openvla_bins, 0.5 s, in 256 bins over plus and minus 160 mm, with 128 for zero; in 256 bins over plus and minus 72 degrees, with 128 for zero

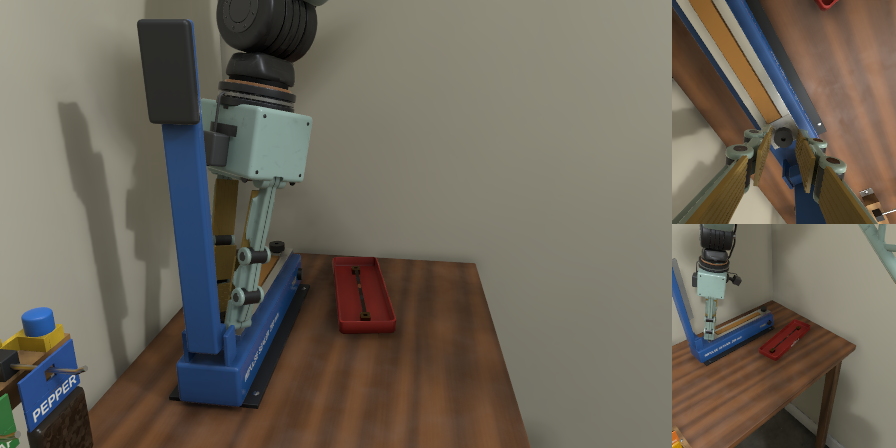R -133 98 636, -17 97 17, 71 24 -66, 35. Camera 400, 1 -95 -32

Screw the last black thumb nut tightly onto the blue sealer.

125 128 129 129 46 100 50
